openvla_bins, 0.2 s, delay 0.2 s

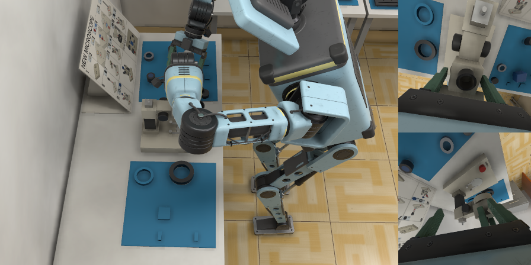R -57 -227 1785, -29 88 37, 88 39 -25, 102. L -60 -99 1729, -4 55 84, 2 -84 55, 76. Base. Camera 1585, 1 -55 -84

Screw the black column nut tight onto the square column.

146 139 163 158 160 136 116 117 127 105 132 124 171 255 128 128 128
